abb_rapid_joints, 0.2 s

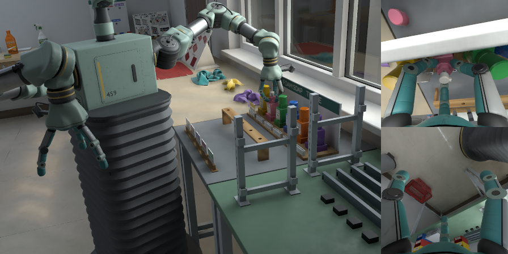R joints 99 55 -80 112 -126 131 101, 437 -284 238, 0 0 -100, 0 100 0, 142, tips 0 -82 147, 71 41 147, -71 41 147. L joints 54 118 -81 106 -104 73 -31, 170 652 97, 2 6 -100, 100 1 2, 28, tips 0 21 146, 19 -12 146, -20 -11 146. Torso joints 330. Base. Camera 1283 -484 620, -79 50 -37, 56 82 -9
T_ROB_R: MoveAbsJ [98.5,55.1,-79.6,112.0,-126.4,131.1,101.0], vmax, fine, tool0;
T_ROB_R: g_MoveTo 142.1;
T_ROB_R: Set_thumb [0.0,-81.8,146.7];
T_ROB_R: Set_index [70.7,40.8,146.7];
T_ROB_R: Set_middle [-70.7,40.8,146.7];
T_ROB_L: MoveAbsJ [54.3,118.2,-80.7,106.3,-103.7,73.2,-31.3], vmax, fine, tool0;
T_ROB_L: g_MoveTo 27.8;
T_ROB_L: Set_thumb [0.0,21.1,146.1];
T_ROB_L: Set_index [18.8,-11.8,146.0];
T_ROB_L: Set_middle [-19.5,-11.3,146.1];
Set_torso [329.9];
Set_base [0.0,0.0,0.0];

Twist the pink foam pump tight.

T_ROB_L: MoveAbsJ [51.7,118.7,-79.9,106.4,-101.5,70.8,-63.2], vmax, fine, tool0;
T_ROB_L: g_MoveTo 13.0;
T_ROB_L: Set_thumb [0.0,-0.2,135.8];
T_ROB_L: Set_index [-6.2,3.6,130.7];
T_ROB_L: Set_middle [6.0,3.8,130.6];
